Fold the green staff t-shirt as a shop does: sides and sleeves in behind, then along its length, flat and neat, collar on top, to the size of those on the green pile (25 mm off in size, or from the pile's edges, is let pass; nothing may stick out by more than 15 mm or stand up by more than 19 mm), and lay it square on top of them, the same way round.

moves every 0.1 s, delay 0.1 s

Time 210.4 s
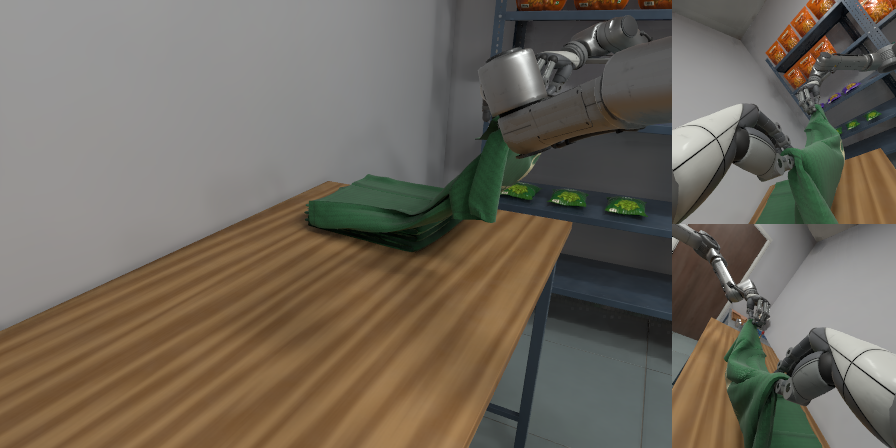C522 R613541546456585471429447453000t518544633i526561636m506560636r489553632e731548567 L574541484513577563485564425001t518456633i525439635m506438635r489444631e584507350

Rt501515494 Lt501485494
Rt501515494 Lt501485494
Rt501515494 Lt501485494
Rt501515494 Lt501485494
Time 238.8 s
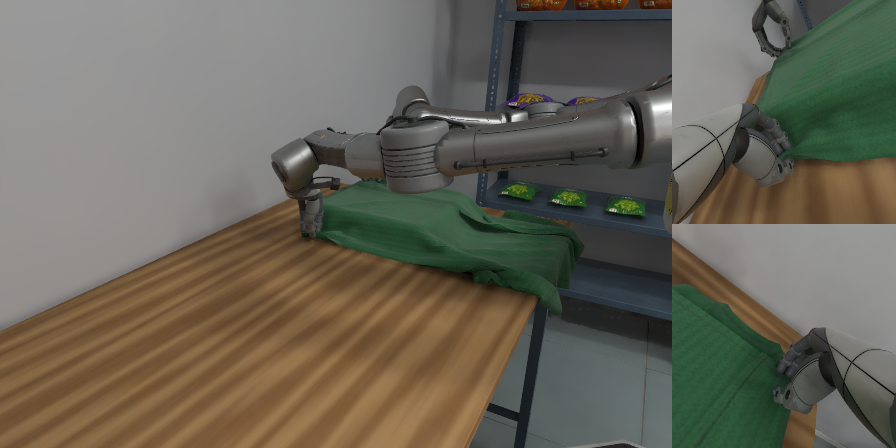C522 R525601596503600498414504552021t516536632i524572635m506575634r489572631e634561582 L485617533501600504487504401011t518457631i524431634m506429634r489428631e531547438

Rt500505499i500494499m500495500 L501499501t498502501i500502500r500504500
Rt500507498i499494499r500498500 L501500501t499502501i500502500m500502500r500504500
Rt500510497i499492498m500495499r500498500 L502500501t499501501i500501500
Rt500508497m500495499r500498500 L502499501t499498500i500502500m500502501
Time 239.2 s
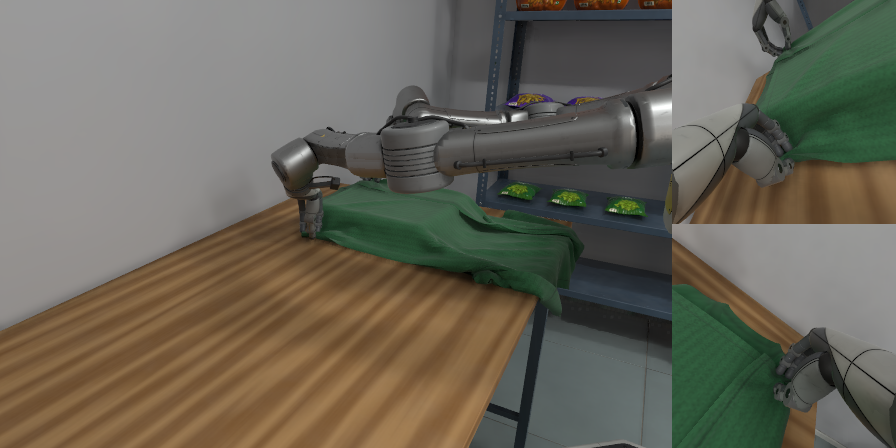C522 R525601596504600498414504552013t517541631i524568634m506572634r489569631e634561582 L485616534501600504488504401010t517459632i524434634m506432634r489434631e531547439

Rt499506498i500494498r500498500 L502499501t500491497i499505499m500503500r500501500
Rt499505499i500496499m500496500r500498500 L502499502t500490497i499506499m500504500r500502500
Rt499504499r500498500 L502499502t500492497i500506499m500504499
Rt499504499i500497499m500497500r500498500 L502499501t500493498r500502500
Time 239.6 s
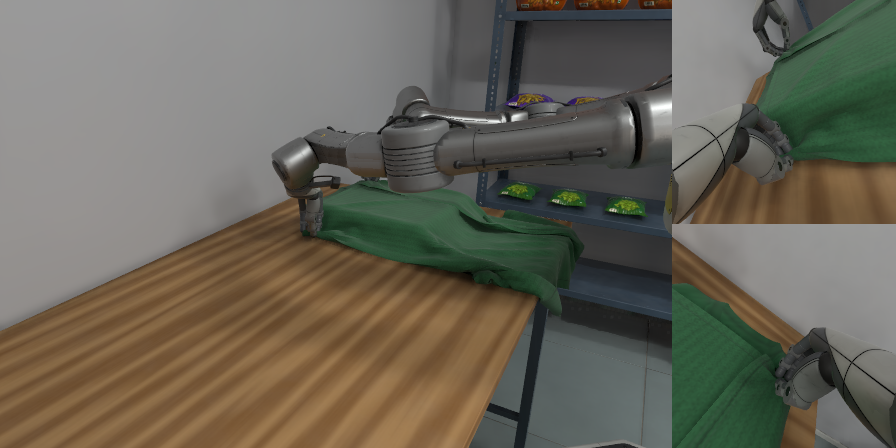C522 R525601596504600498414504552003t518546630i524563633m506568633r489567631e634561582 L485616535501600504487504401002t518454631i524437634m506435634r489436631e531547440

R502502499t499504499i500496499m500497500r500498500 L502499501t500493497i500506498m500503499r500502500
Rt499504499r500498500 L502499501t500492497r500502500
Rt499505498i499496499m500497500r500498500 L502499501t500492497m500503499r500502500
R502501500t499505498i499496499r500498500 L501499501t500492497
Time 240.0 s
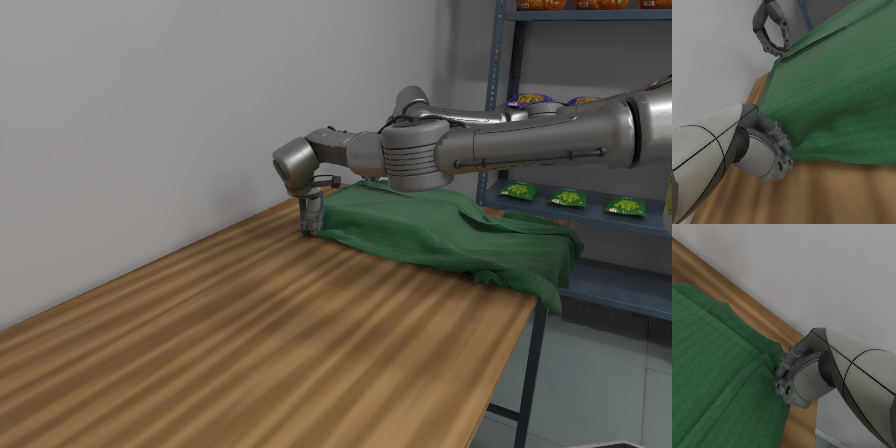C522 R525601596504600498414505552002t518547630i524563633m506566633r489565631e634561582 L486616535501600504487504401001t518455631i525438634m506436634r489438631e532547441

Rt499505498i499495499 L501499501t500492497m500503499
Rt499505498m500498500 L502499501t500491497i499506498
Rt499506498m500498500r500499500 L502498502t500491497
Rt499506498i500495499r500498500 Lt500491497
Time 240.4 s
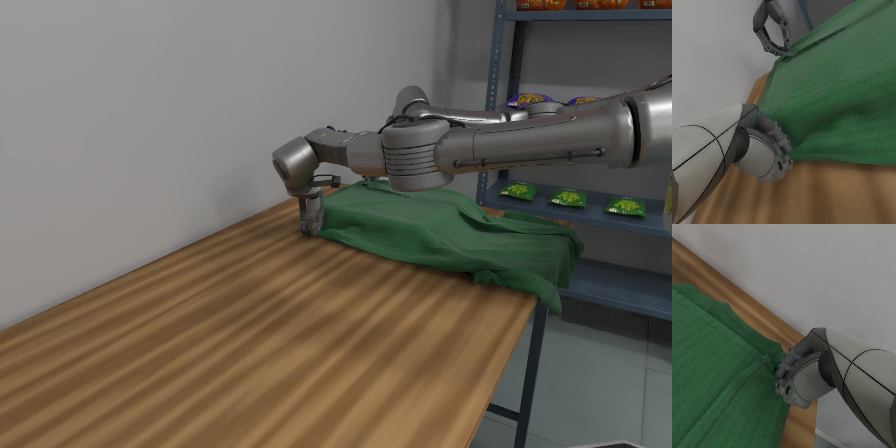C522 R525601596504600498414505552001t518546630i524562633m506564633r489563631e634561582 L486616536501600504488504401001t518454631i525438634m506437634r489439631e532547442

Rt500507498m500498500 Lt500491497i499507498m500504499r500501500
Rt500507498i500494499m500497500 Lt500491497
Rt500507498i499494498r500498500 Lt500491497
Rt500508497i499493498m500497499 Lt500490497i499508498m500504499r500501500
Rt500508497m500497499r500498500 Lt500490496
Rt500508497 Lt500489496m500505498r500501500
Rt500509497 Lt500489496i499508497r500501500
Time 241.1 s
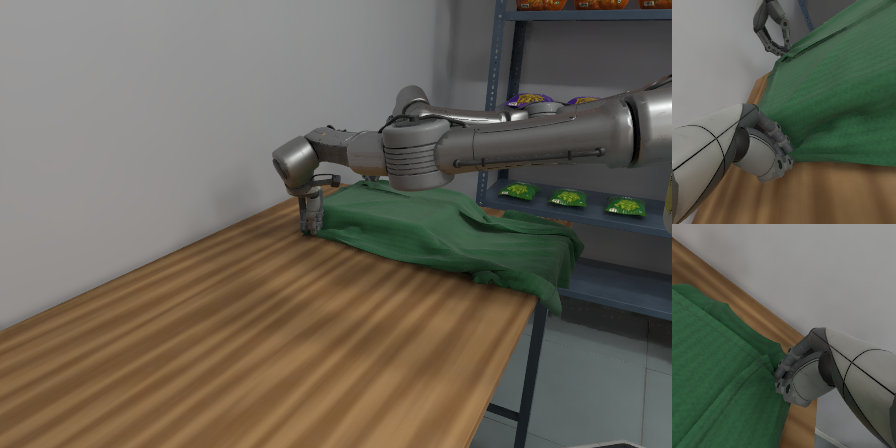C522 R525601596504600498414505552000t518547631i524561634m506562634r489560632e634561582 L485616536501600504488504401001t518455632i525438635m507437635r489441631e532547442

Rt500509497 Lt501488496r500501500
R502502499t500509497m500497500r500499499 Lt501488496
Rt500509496i499492497m500496499 Lt501488496i499509497m499505498r500501500
R502501499t500509496r500498500 L502498499t501488495
Rt500509497 L502497499t501488495m500506498
R502500499500500500500t500509497 L501494499t501488495r500501500
R502498499501500501500t500509496 L501492498t501488496
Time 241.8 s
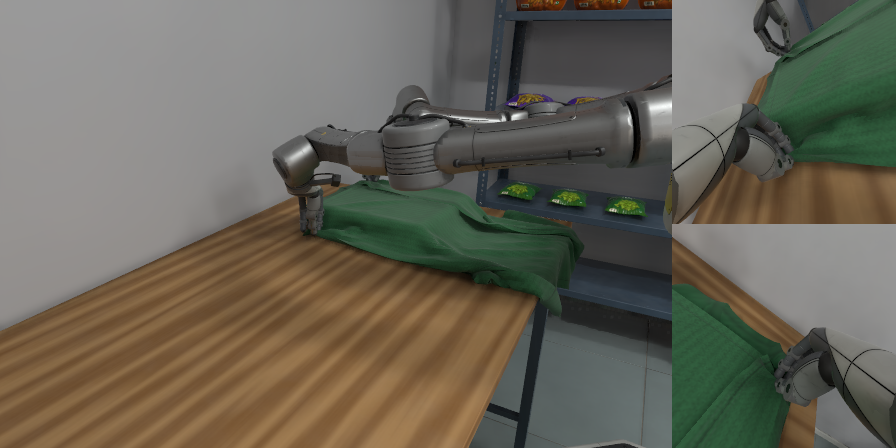C522 R526601596504600498414505552000t518547632i525562634m506562634r489559632e634561582 L486616536501600504488504401000t518454632i525438635m506437635r489443631e532547442

R501497500t500510496 L501490498501499500500t501488495
R501496500501501501500t500510496 L500490498t501487495
R501495499t500510496 L500489498501499500500t501487495i498510496
R501495499501500502500t500510496e499497501 L500490498501499500500t501487495
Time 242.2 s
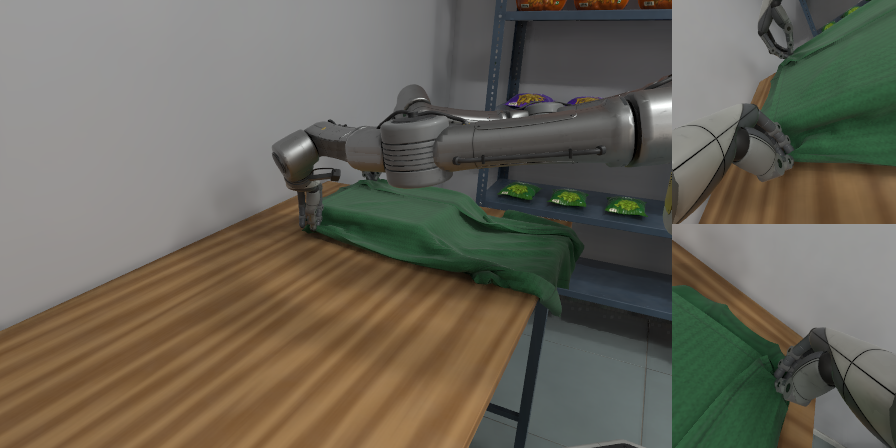C522 R526600596503600499415503552000t518547632i525562634m506562634r489558632e635561582 L485612536501600505488505401000t518454633i525438635m507437635r489443631e531545440

R500496500t500509496 L500490499501499500500t501487495
R500497500501500502500t500509496 L500491499502499500500t501487495m499507497e500495503
R500498500t500510496 L500491499502498500500t501487495e499495502
R500498500501500502500t500510496 L500492499t501487495
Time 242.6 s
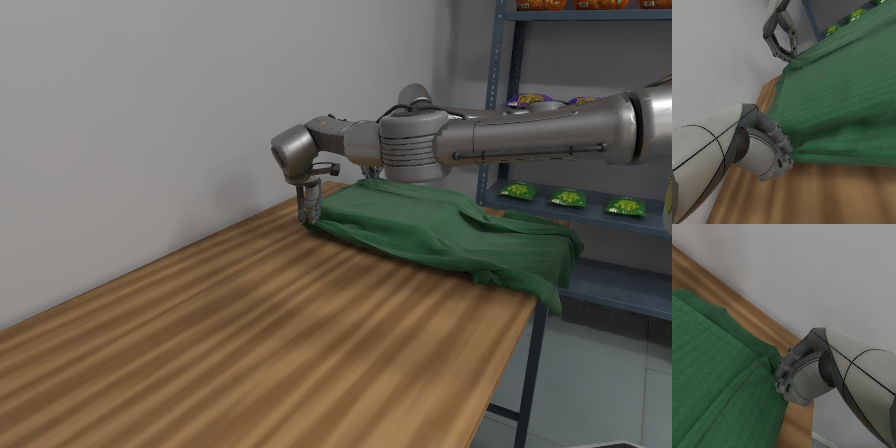C522 R525599597501600500415500552000t518547631i525562634m506561634r489558632e635560583 L484609536501600507490507401000t518454633i525438635m506438635r489443631e530543439

R499498501t500510496 L500492501501499500500t501487495
R498498502501500502500t500510496 L499492501502499500500t501487495
R497498502501500502500t500510496 L497492502502498500500t501487495
R497499502501500502500t500510496 L496493502t501487495
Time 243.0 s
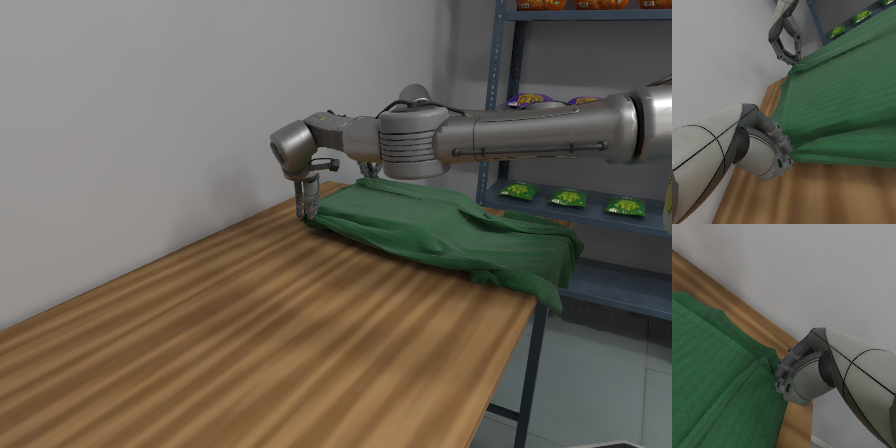C522 R524598597498600501415498552000t518547631i525562634m506561634r489558632e636561583 L483606537501600509492509401000t518454633i525438635m506438635r489443631e530541438

R496499503501500502500t500510496 L496493503501498500500t501487495
R495499504501500502500t500510496 L496494503502498500500t501487495
R494499504501500502500t500510496 L495494503t501487495
R494499503502500502500t500510496 L495494503502498500500t501487495
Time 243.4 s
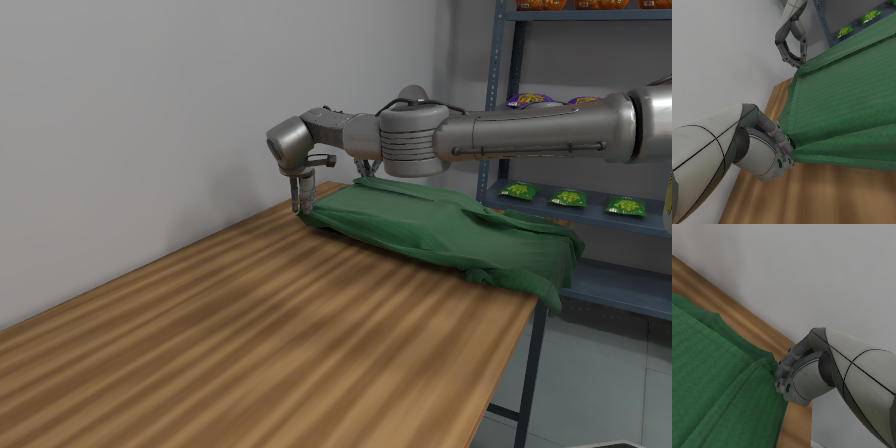C522 R522598599496600503415495552000t518547631i525562634m506561634r489558632e635561582 L481603538501599511495511401000t518454633i525438635m506438635r489443631e530541439

R494498504502500502500t500510496 L495494504502498501500t501487495
R495498504501500502500t500510496 L496495504502498501500t501487495
R496499503501500502500t500510496 L497496503t501487495
R498499501t500509496 L498497502t501487495
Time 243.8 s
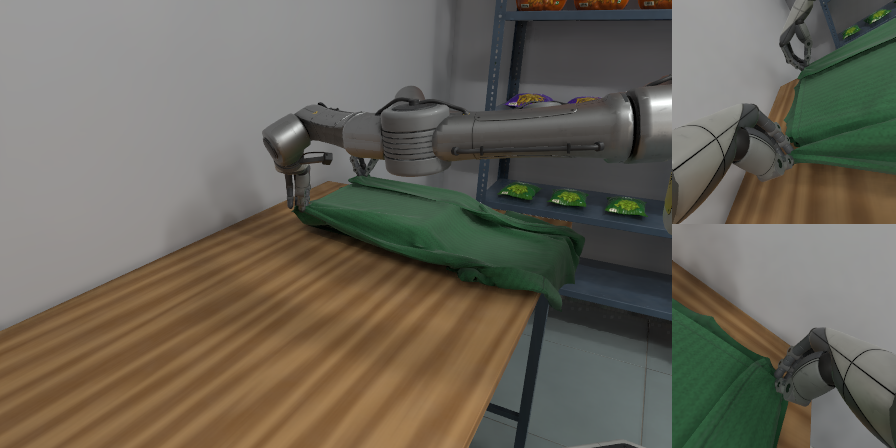C522 R519598601493600504415492552000t518547631i525562634m506561634r489558632e633561581 L478602540500599514497514401000t518454633i525438635m506438635r489443631e531541442

R499499500t500510496 Lt501487495
Rt500510496 Lt501487495
Rt500509496 Lt501487495
Rt500509496 Lt501487495
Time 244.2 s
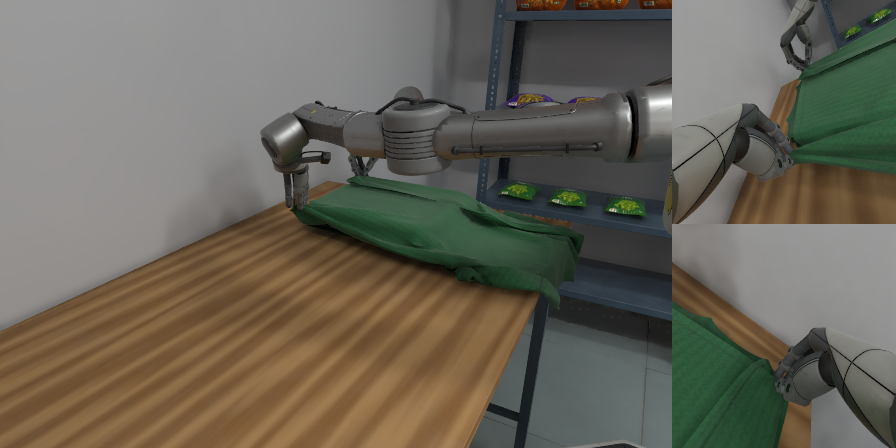C522 R518598601493600505415491552000t518547631i525562634m506561634r489558632e632561580 L477601541500599514497514401000t518454633i525438635m506438635r489443631e532541444

Rt500510496 Lt501487495
Rt500510496 Lt501487495
Rt500510496 Lt501487495
Rt500510496 Lt501487495
Rt500510496 Lt501487495
Rt500510496 Lt501487495
R501499500t500510496 Lt501487495
Rt500510496 L501498499501499500500t501487495
R500499500t500510496 L500498499t501487495
R498499501500500501500t500510496 L498499499501499500500t501487495
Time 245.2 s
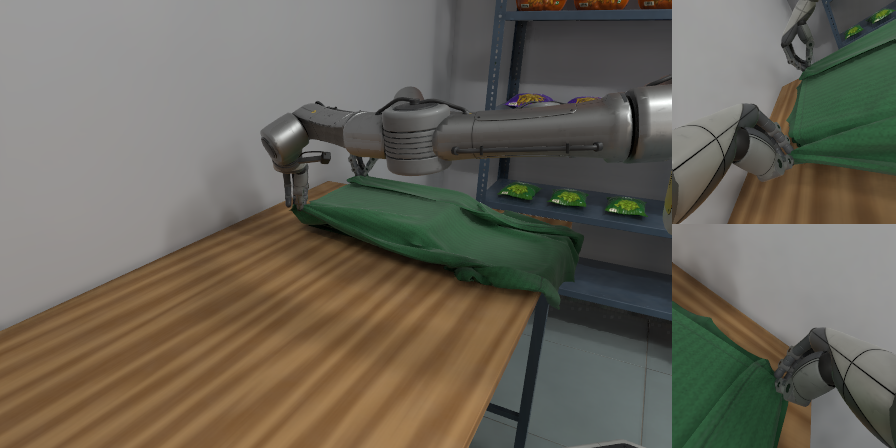C522 R518598601493600505415491552000t518547631i525562634m506561634r489558632e632561580 L477601541500599514498514401000t518454633i525438635m506438635r489443631e532541444

R497499502t500510496 L497499500501498500500t501487495
R497499502501500502500t500510496 L497499500502497500500t501487495
R496499503t500510496 L496498499t501487495
R496500503501500502500t500510496 L496498499502498500500t501487495
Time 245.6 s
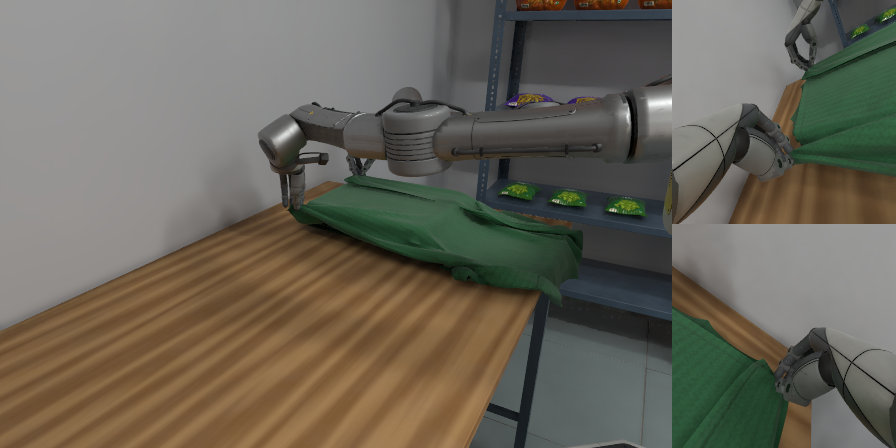C522 R516599602491599505415489552000t518547631i525562634m506561634r489558632e631561580 L475601541500599516501516401000t518454633i525438635m506438635r489443631e532542445

R496499503501500502500t500510496 L496498500502497500500t501487495
R497500503t500510496 L495499500501497501500t501487495
R496499503501500502500t500510496 L496499500501497501500t501487495
R495499502502500502500t500510496 L496499500502497501500t501487495
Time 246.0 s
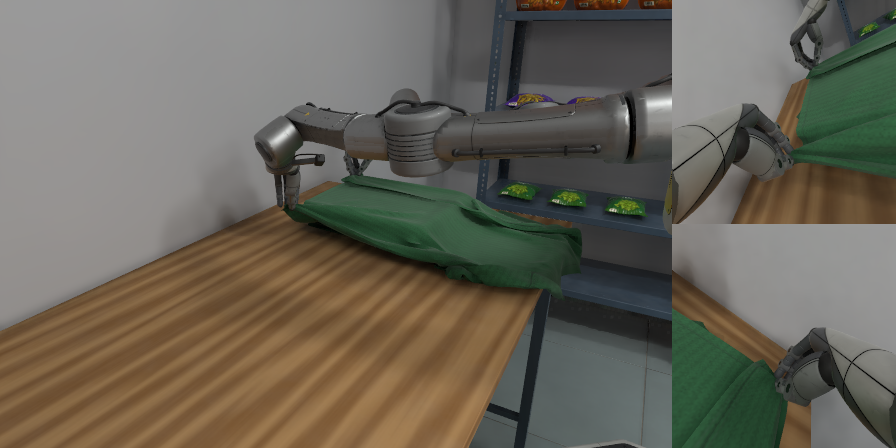C522 R514599604489599506415488552000t518547631i525562634m506561634r489558632e630560579 L472601542499598518504518402000t518454633i525438635m506438635r489443631e533542447

R496499503t500510496 L496498499502497500500t501487495
R496499502501500502500t500510496 L496498499502497500500t501487495
R496499503501500502500t500510496 L496498500502497501500t501487495
R497499503t500509496 L497499500t501487495
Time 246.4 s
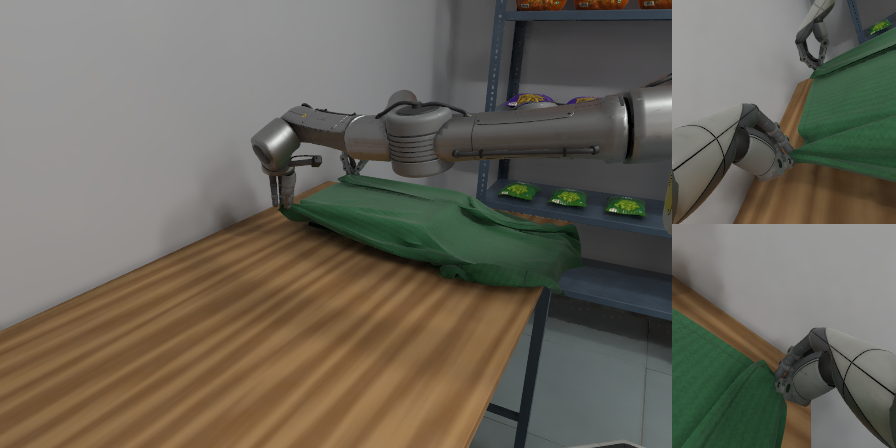C522 R512599605487599508415484551000t518547631i525562634m506561634r489558632e629560577 L469601542499598521508521403000t518454633i525438635m506438635r489443631e534543449

R497498502501500501500t500509496 L498498499501498501500t501487495
R498499501501500502500t500510496 L500498499501498500500t501487495
R499499500t500510496 L501498498t501487495
Rt500510496 Lt501487495
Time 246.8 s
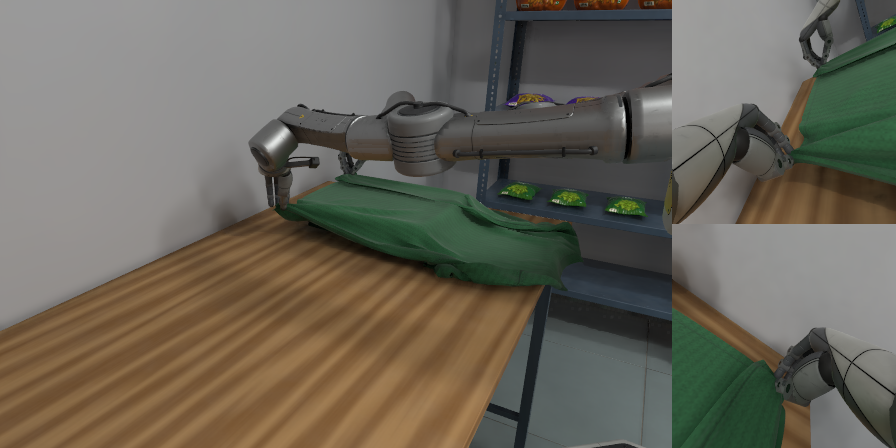C522 R510599607485598509416482551000t518547631i525562634m506561634r489558632e627560576 L467602543498597522511522403000t518454633i525438635m506438635r489443631e535543452

Rt500510496 Lt501487495
Rt500510496 Lt501487495
R501499499t500510496 Lt501487495
Rt500510496 Lt501487495
Rt500510496 Lt501487495
Rt500510496 Lt501487495
Rt500510496 Lt501487495
R502500498499500498500t500510496 L505497498t501487495
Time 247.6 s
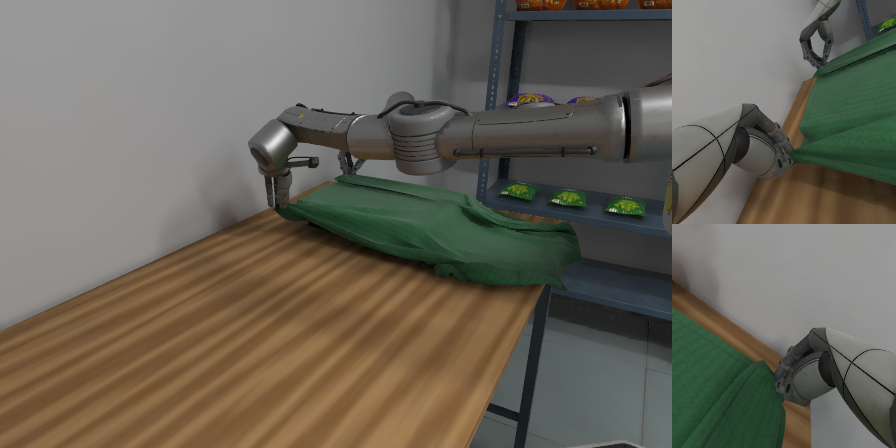C522 R510599607485598509416482551000t518547631i525562634m506561634r489558632e627560576 L467602543498597522511522403000t518454633i525438635m506438635r489443631e536543453

R505503496497500495500t500510496 L507496499t501487495
R505504495497500494500t500510496 L508496499t501487495
Rt500509496 Lt501487495
R501499499t500506498i499493498m500498499 L504498498t501487495
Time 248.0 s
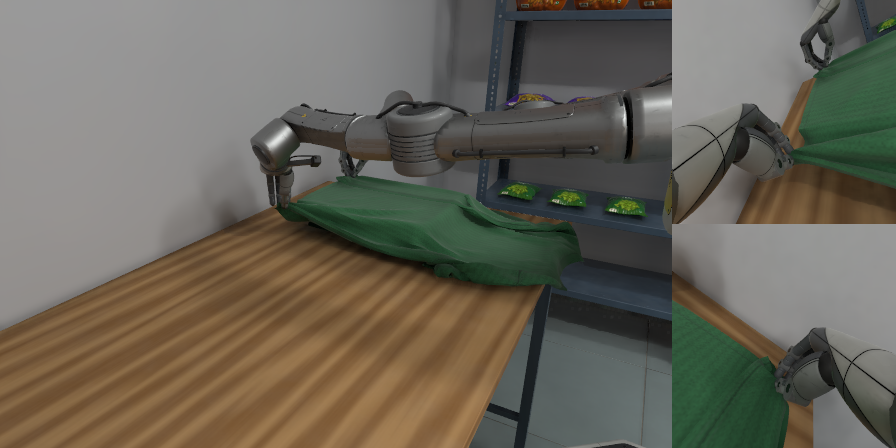C522 R511600605491599506415489552000t518547631i525562634m506561634r489558632e626559575 L468601543497598522511522403000t518454633i525438635m506438635r489443631e534543450

Rt499504499i499495499m500499500 Lt501487495
R500499501t499503500i499496499r500501500 Lt501487495
R500499501t499497501i500499500m500501501r500504500 Lt501487495
R500499500t498491502i500503500m500504501r500507500 Lt501487495
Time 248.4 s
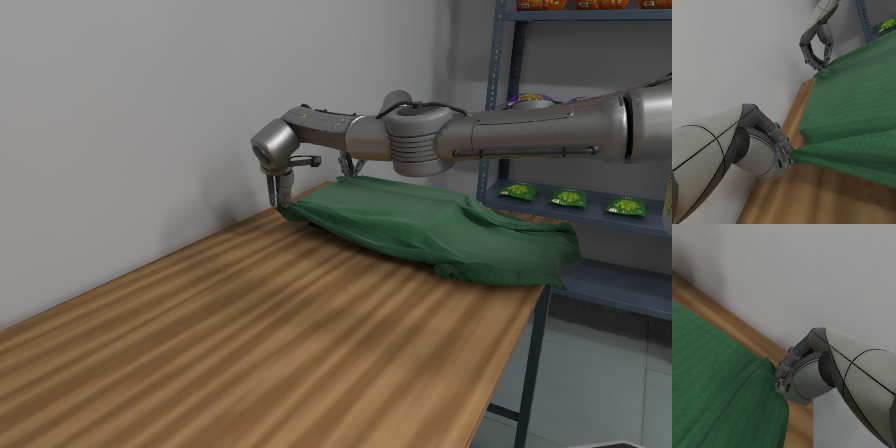C522 R510600606491599506415489551000t518546632i524561635m506561635r489559632e625559575 L468601544498597522511522403000t518454633i525438635m506438635r489443631e534543450

R500499500t498487502i500507501m500507501r500509500 Lt501487495
R500499500t498491502i500504501m500503501r500504500 Lt501487495
R500498500t498490501i500505500m500504500r500505500 Lt501487495
R500497500i500502500m500501500r500502500 Lt501487495
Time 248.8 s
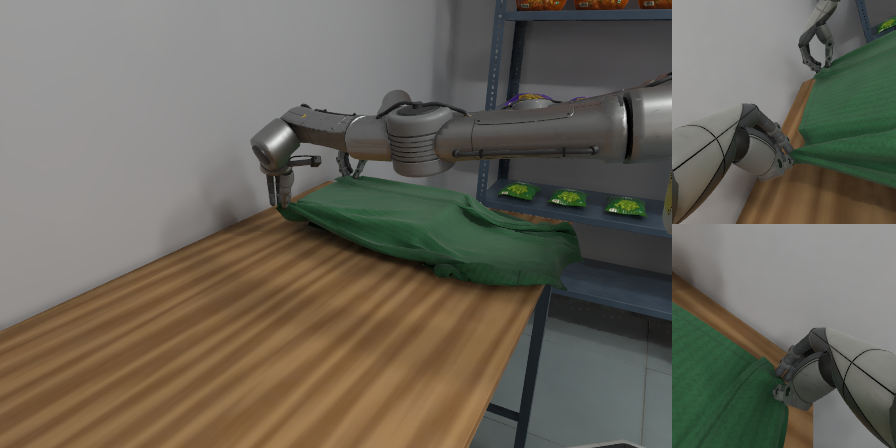C522 R510600606491599506415489551015t516536634i524566636m506567636r489567632e624558574 L468601544498597522511522403000t518454633i525438635m506438635r489443631e534543450

R500496500t498490500i500505500m500505500r500505500 Lt501487495
R500496500t499496500i500501500m500501500r500501500 Lt501487495
R501495500t499496500i500504500m500504500r500504500 Lt501487495
R501495500t500497500i500505500m500505500r500505500 Lt501487495
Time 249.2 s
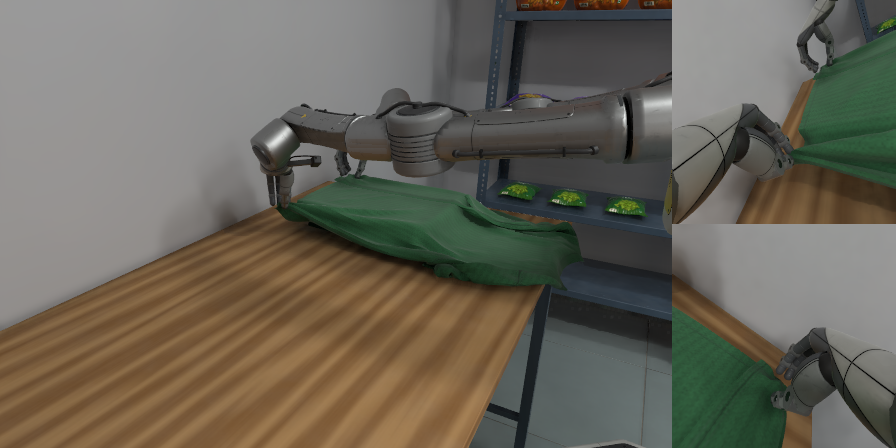C522 R509599606491599506415489552027t515527634i524570636m506570636r489571632e623557574 L468601544498597522511522403000t518454633i525438635m506438635r489443631e534543450

Rt500498500 Lt501487495
Lt501487495
Lt501487495
Lt501487495
Lt501487495
Lt501487495
R502499498 L505497497t501487495
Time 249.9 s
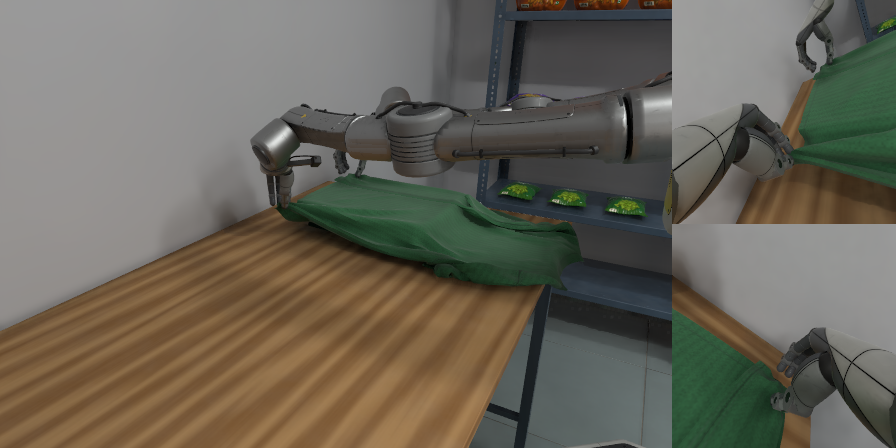C522 R509598607491599506415489552034t514525634i525575636m507575636r489576632e623557574 L468601544498597522511522403000t518454633i525438635m506438635r489443631e534543450

L506497497t501487495
Lt501487495
Lt501487495
Lt501487495
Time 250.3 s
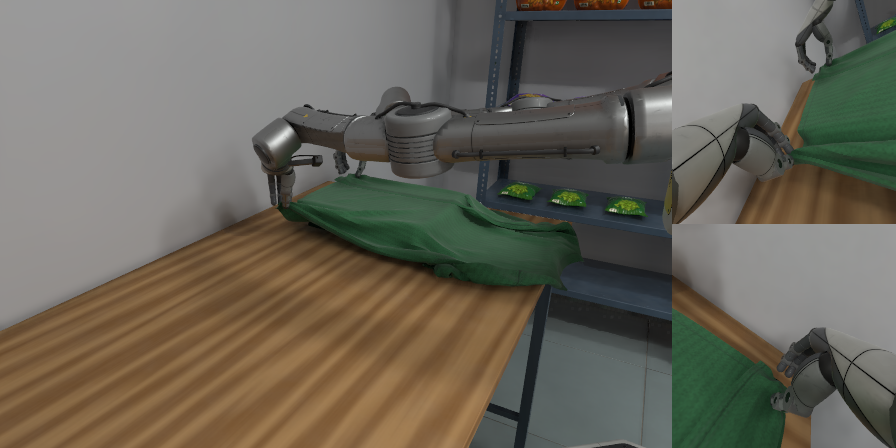C522 R509598606491599506415489552034t514525634i525575636m507575636r489576632e623557574 L468601543497597522511522403000t518454633i525438635m506438635r489443631e533543448

Lt501487495
Lt501487495
Lt501487495
R503497499t500499500i500502500m500502500r500501500 Lt501487495
R504493497500498500500 Lt501487495
R506487495500495500500r500502500 Lt501487495
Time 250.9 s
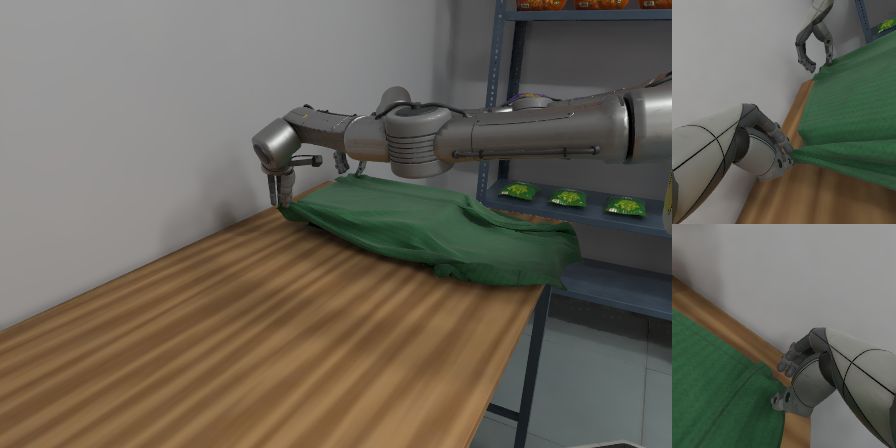C522 R509598606491599506415489551035t514525634i525576636m507576636r489576632e623557574 L468601543498597522511522403000t518454633i525438635m506438635r489443631e533543448

R508481493499492500500t500497500i500502500m500502500r500503500 Lt501487495
R511478491499490500500t500498500e510489513 Lt501487495
R513479487500489500500t499496500i500504500m500504500r500504500 Lt501487495
R515481484500487500500t500499500i500501500m500501500r500501500 Lt501487495
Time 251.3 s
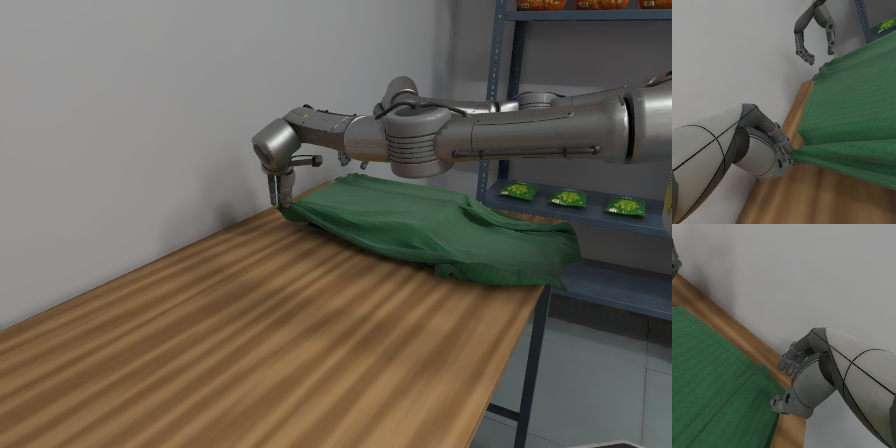C522 R512591603490599505409489541039t514523634i525578636m507579636r489579632e628555579 L468601543498597522511522403000t518454633i525438635m506438635r489443631e533543448

R516485481499486500500t500497500i500503500m500503500r500503500 Lt501487495
R517487479499486500500t500499500i500501500m500501500r500501500 Lt501487495
R518489476499486499500t500497500i500503500m500503500r500503500 Lt501487495
R518489472499486499500i500501500m500501500r500501500 Lt501487495
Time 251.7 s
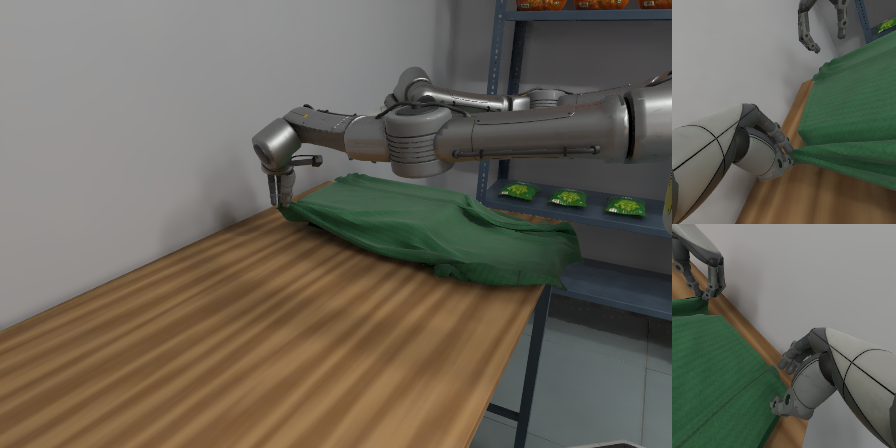C522 R519585595489599503403489522045t514520634i525581636m507581636r489582632e635553585 L468601543498597522511522403000t518454633i525438635m506438635r489443631e533543448

R518490470499486500500t500497500i500503500m500503500r500502500 Lt501487495
R519491468500486500500i500501500m500501500 Lt501487495
R519492467499486499500t500498500i500502500m500502500r500502500 Lt501487495
R519493466499486499500 Lt501487495
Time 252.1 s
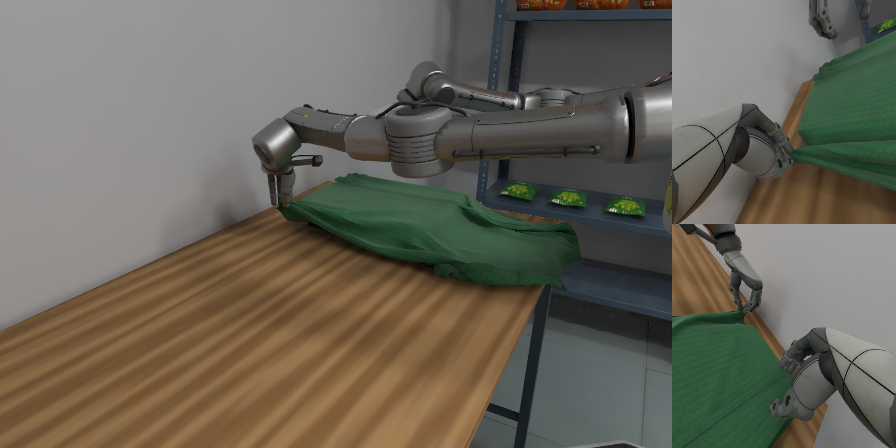C522 R526581582489599502401489503050t513518634i525584636m507584636r489584632e642554589 L468601543498597522511522403000t518454633i525438635m506438635r489443631e533543448

R518493465499486499500t500499500i500502500r500502500 Lt501487495
R518494464499486499500t500498500m500502500 Lt501487495
R517495464499487499500 Lt501487495
R517497465499487500500i500501500r500501500 Lt501487495
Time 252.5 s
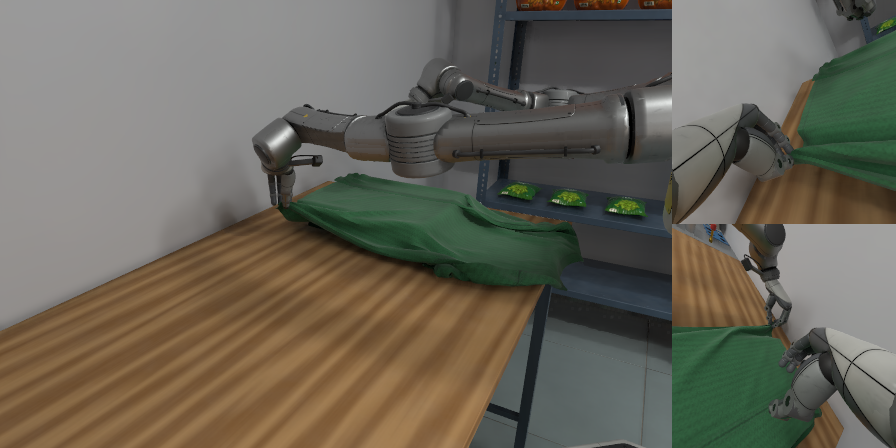C522 R533579568489599499402489483054t513516634i525585636m507586636r489586632e646554592 L469601543498597522511522403000t518454633i525438635m506438635r489443631e533543448

R516498465499487500500e501499501 Lt501487495
R515498466500488500500t500499500i500501500r500501500 Lt501487495
R514498467500489499500 Lt501487495
R514500467499489499500i500501500m500501500r500501500 Lt501487495
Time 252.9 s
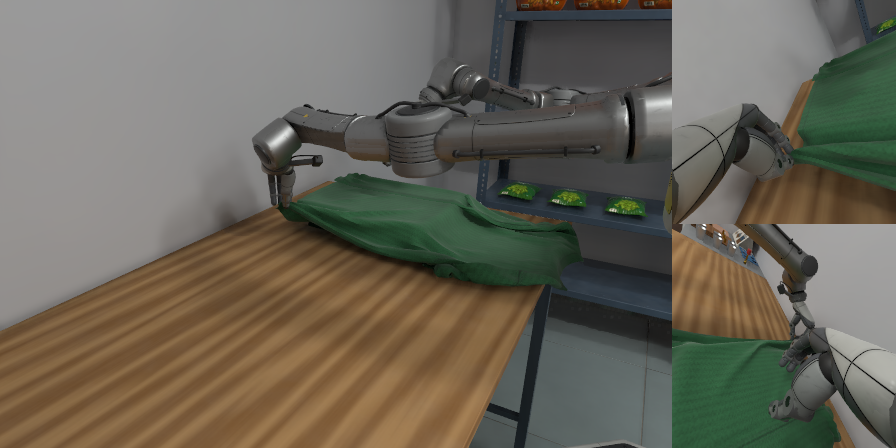C522 R539578554489599498406489466055t513515634i525586636m507587636r489587632e648554593 L469601543498597522511522403000t518454633i525438635m506438635r489443631e533543448

R513500466499489499500 Lt501487495
R512500466500489499500t500499500i500501500r500501500 Lt501487495
R511499466500489499500 Lt501487495
R511499466500490499500i500501500m500501500r500501500 Lt501487495
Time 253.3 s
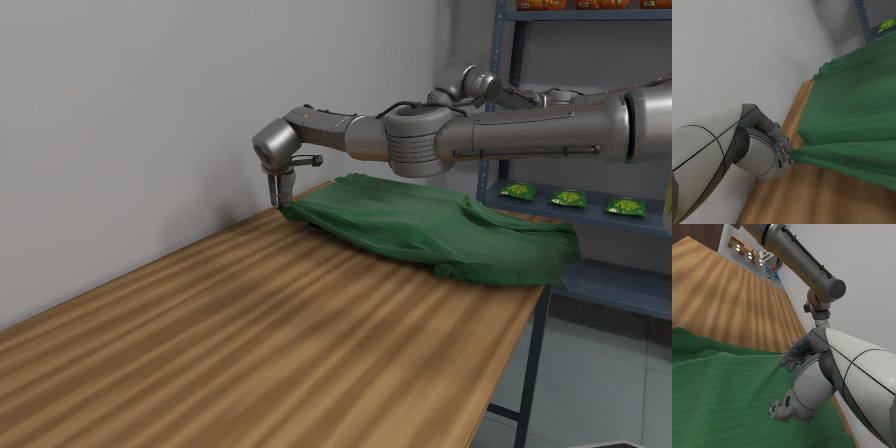C522 R544578540491600496413490452057t513514634i525587636m507587636r489588632e647555592 L469601543498597522511522403000t518454633i525438635m506438635r489443631e533543448

R511500466500490499500 Lt501487495
R511500466500490499500t500499500i500501500 Lt501487495
R510500466500491499500 Lt501487495
R509500466500492499500 Lt501487495
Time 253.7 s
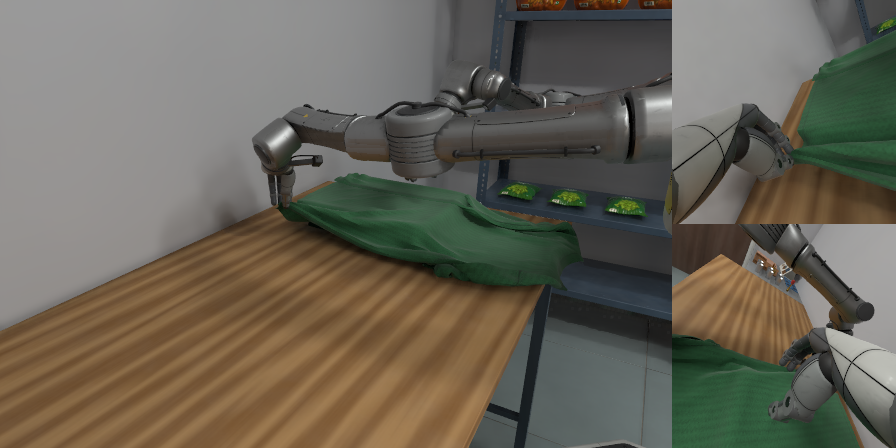C522 R549579526493600495420491440058t512514634i525588636m507588636r489589632e643555590 L468601543498597522511522403000t518454633i525438635m506438635r489443631e534543448

R508501470500492499500 Lt501487495
R507501475500494499500 Lt501487495
R505501481500496500500 Lt501487495
R503500488500497500500 Lt501487495
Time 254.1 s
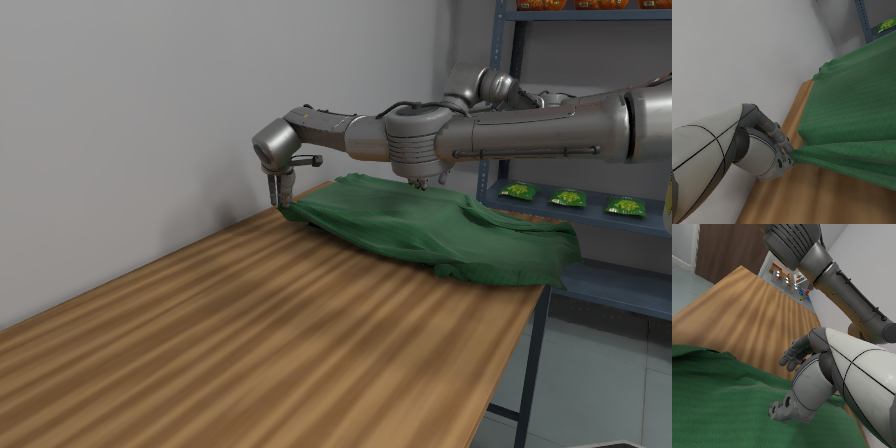C522 R551579514494600495426493433059t512513634i525588636m507588636r489589632e638556587 L468601543498597522511522403000t518454633i525438635m506438635r489443631e534543448

Lt501487495
R502499499 Lt501487495
Lt501487495
R501499500 Lt501487495
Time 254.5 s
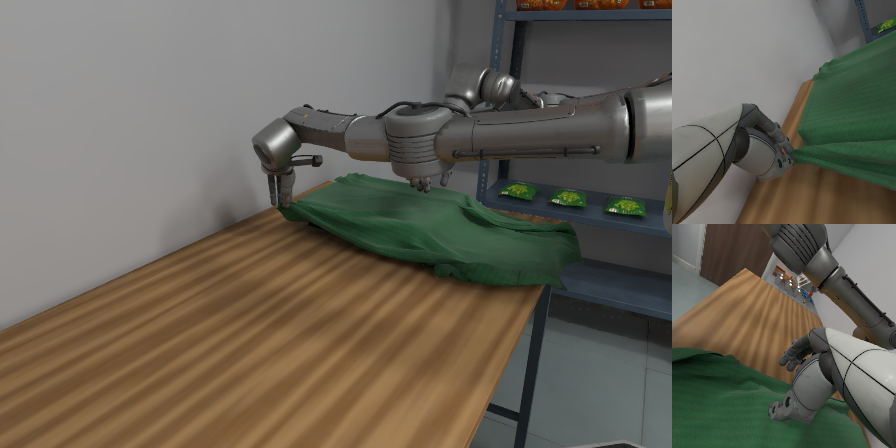C522 R552579512495600495428493431059t512513634i525588636m507588636r489589632e637556586 L468601543498597522511522403000t518454633i525438635m506438635r489443631e534543448

Lt501487495
Lt501487495
R500499500 Lt501487495
Lt501487495
Lt501487495
Lt501487495
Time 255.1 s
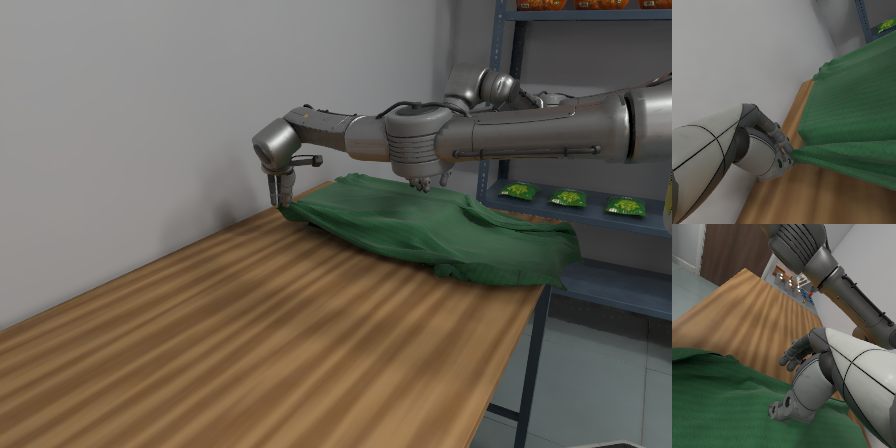C522 R551579512495600495428493431059t512513634i525588636m507588636r489589632e637556585 L468601543498597522511522403000t518454633i525438635m506438635r489443631e534543448

Lt501487495
R501500500 Lt501487495
R500501498 Lt501487495
R498502496501499500500t500501500i500499500m500499500r500499500 Lt501487495
R495504493501497499500 Lt501487495
R493507491501497499500 Lt501487495
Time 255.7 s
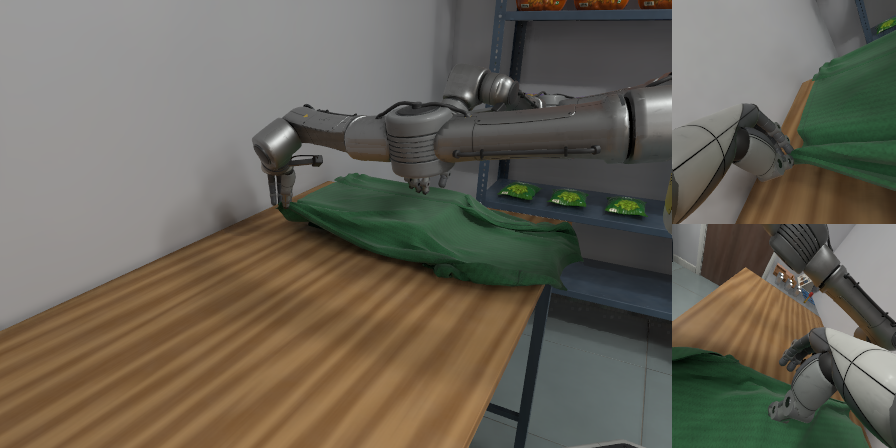C522 R551580512495600496429493430058t512514634i525588636m507588636r489588632e636556585 L469601543498597522511522403000t518454633i525438635m506438635r489443631e534543448

R492509489501497500500t500503500i500498500m500498500r500499500 Lt501487495
R491510489501496500500t500508499i500496499m500497499r500498500 Lt501487495
R491511489500496500500t500502500i500498500m500499500 Lt501487495
R492512490500496500500t500504500i500497500m500497500r500498500 Lt501487495
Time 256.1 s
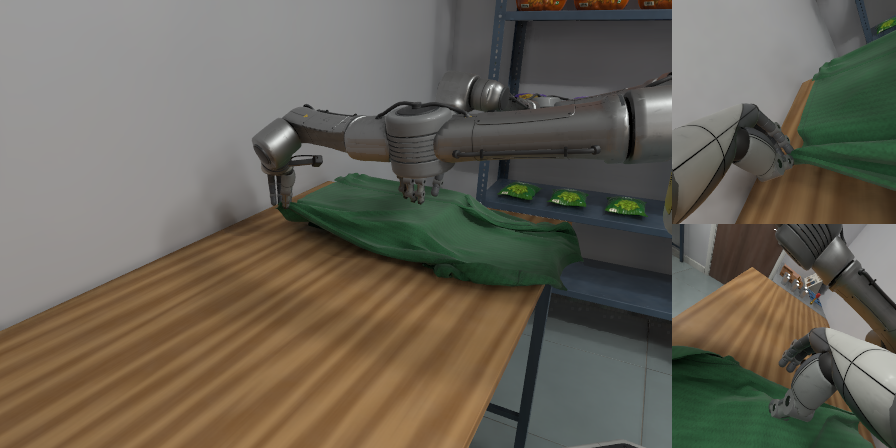C522 R547584507496600496432495426050t513519634i525585635m507585635r489587632e632557581 L468601543498597522511522403000t518454633i525438635m506438635r489443631e534543448

R493513490501496500500t500498500i500500501m500499500 Lt501487495
R493513490501496500500t500499500i500499500m500499500 Lt501487495
R493513491500496500500t500499500r500499500 Lt501487495
R494514492500497500500t500501500i500499500m500499500r500498500 Lt501487495
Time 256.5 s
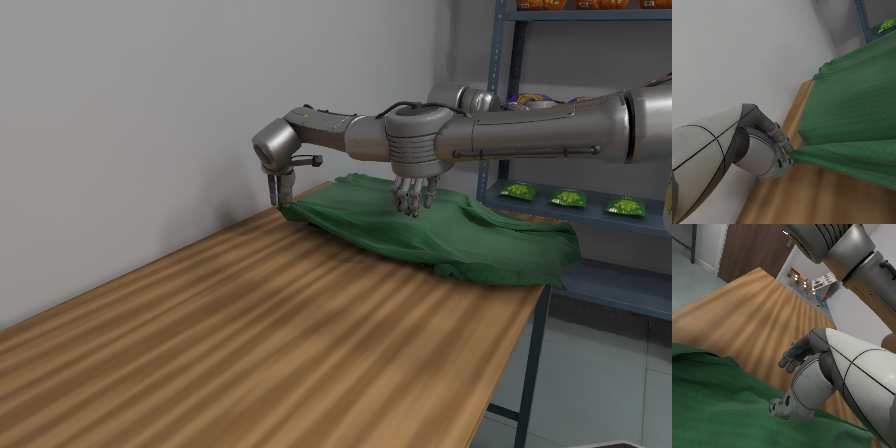C522 R543590503497600497437496423050t513518634i525584636m507584636r489585632e628559577 L468601543498597522511522403000t518454633i525438635m506438635r489443631e533543448

R495514493500497500500i500499500 Lt501487495
R496514493500497500500m500498500 Lt501487495
R496514494500497500500t500503500i500498500r500499500 Lt501487495
R497515494500497500500t500508499i500496499m500498499r500498500 Lt501487495
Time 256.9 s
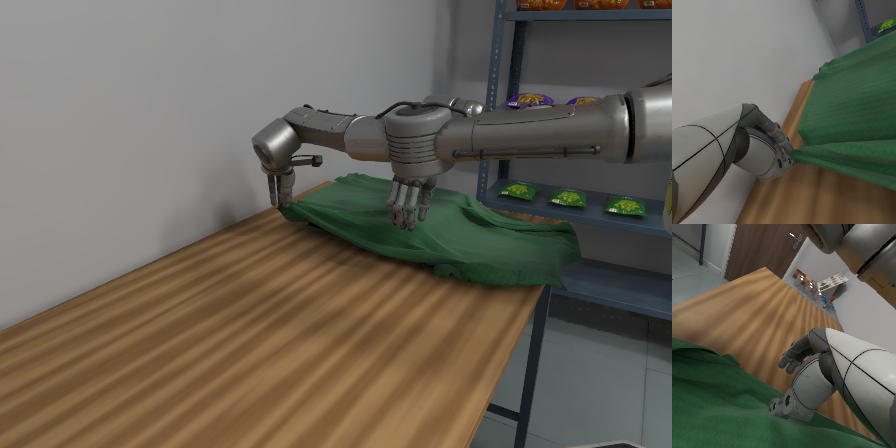C522 R540597500498600497440496420048t513519634i525583636m507582636r489583632e625562574 L468601543498597522511522403000t518454633i525438635m506438635r489443631e533543448

R497516495501497501500t500501500i500499500m500499500 Lt501487495
R497517495500497501500t500499500i500499500m500499500 Lt501487495
R498517496500497501500 Lt501487495
R500517498 Lt501487495
